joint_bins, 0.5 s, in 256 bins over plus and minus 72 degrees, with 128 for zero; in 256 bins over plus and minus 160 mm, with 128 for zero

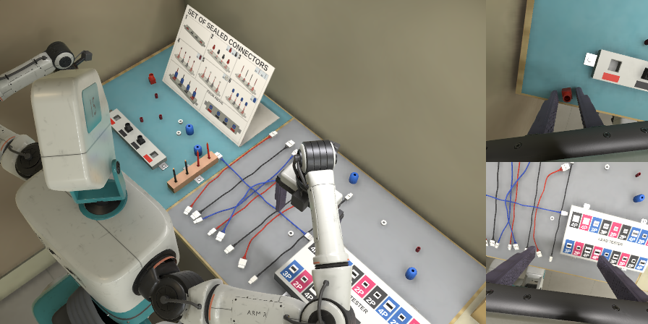R joints 128 63 -94 107 -63 113 -131, 370 -315 235, 0 0 -100, 0 -100 0, 128. L joints 106 102 -101 112 89 -96 28, 307 512 26, 0 1 -100, 29 -96 0, 37. Torso joints 249. Base. Camera -153 -602 1278, 43 39 -81, 67 -74 0

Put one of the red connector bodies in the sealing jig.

128 128 128 128 128 128 128 255 128 128 129 128 128 127 127 29 128 128 128 128
